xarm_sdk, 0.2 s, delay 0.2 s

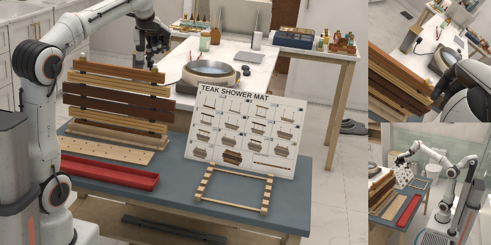R 579 -92 380, 2 0 -100, 100 1 2, 29, tips 22 31 158, 23 101 160, 9 62 105, -14 57 94, -30 55 85. Base. Camera -881 -625 856, 88 23 -41, 28 -96 7
arm.set_servo_cartesian([578.7, -91.6, 379.8, 179.1, 0.0, 90.5])
arm.set_gripper_position(183)
arm.move_thumb(22.5, 31.3, 158.4)
arm.move_index(22.7, 101.5, 159.7)
arm.move_middle(9.1, 62.2, 104.9)
arm.move_ring(-14.0, 57.2, 93.8)
arm.move_little(-30.2, 55.5, 84.5)
base.move(0.0, 0.0, 0.0)

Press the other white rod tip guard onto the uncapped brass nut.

arm.set_servo_cartesian([528.6, -92.8, 380.6, 180.0, -0.1, 90.6])
arm.set_gripper_position(229)
arm.move_thumb(20.4, 26.3, 165.7)
arm.move_index(21.7, 107.5, 166.6)
arm.move_middle(8.4, 61.7, 104.4)
arm.move_ring(-14.0, 57.3, 93.9)
arm.move_little(-29.8, 55.4, 84.4)
base.move(0.0, 0.1, 0.0)
